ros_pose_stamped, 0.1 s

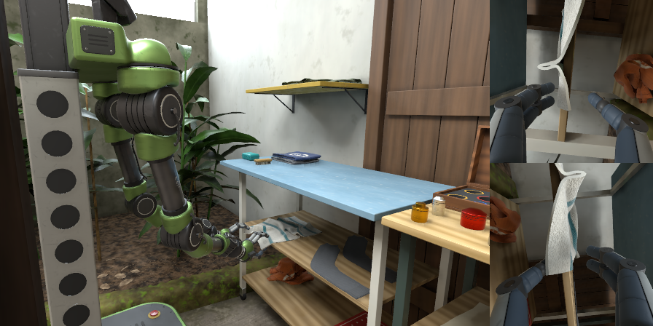R 642 48 475, 99 16 4, -4 0 100, 45, tips 0 -31 145, 12 30 147, -12 30 146. L 656 215 452, 96 -26 4, 4 -1 -100, 50, tips 0 34 146, 12 -33 146, -12 -33 146. Base. Camera -135 -959 1073, 55 82 -18, 83 -55 0
right_pose: {position: {x: 0.6422, y: 0.0476, z: 0.4752}, orientation: {x: 0.449, y: 0.529, z: 0.548, w: 0.467}}
right_gripper: {position: 0.0446}
right_thumb: {thumb_x: 0.0000, thumb_y: -0.0315, thumb_z: 0.1454}
right_index: {index_x: 0.0115, index_y: 0.0302, index_z: 0.1467}
right_middle: {middle_x: -0.0115, middle_y: 0.0302, middle_z: 0.1464}
left_pose: {position: {x: 0.6558, y: 0.2148, z: 0.4515}, orientation: {x: -0.420, y: 0.552, z: -0.572, w: 0.438}}
left_gripper: {position: 0.0497}
left_thumb: {thumb_x: 0.0000, thumb_y: 0.0341, thumb_z: 0.1457}
left_index: {index_x: 0.0115, index_y: -0.0328, index_z: 0.1465}
left_middle: {middle_x: -0.0115, middle_y: -0.0327, middle_z: 0.1465}
base: {forward: 0.0000, left: 0.0000, turn_left: 0.000}

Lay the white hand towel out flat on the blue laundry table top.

right_pose: {position: {x: 0.6391, y: 0.0479, z: 0.4764}, orientation: {x: 0.449, y: 0.528, z: 0.548, w: 0.468}}
right_gripper: {position: 0.0458}
right_thumb: {thumb_x: 0.0000, thumb_y: -0.0322, thumb_z: 0.1455}
right_index: {index_x: 0.0115, index_y: 0.0308, index_z: 0.1468}
right_middle: {middle_x: -0.0115, middle_y: 0.0309, middle_z: 0.1466}
left_thumb: {thumb_x: 0.0000, thumb_y: 0.0343, thumb_z: 0.1458}
left_index: {index_x: 0.0115, index_y: -0.0331, index_z: 0.1465}
left_middle: {middle_x: -0.0115, middle_y: -0.0326, middle_z: 0.1465}
base: {forward: -0.0002, left: -0.0001, turn_left: 0.000}
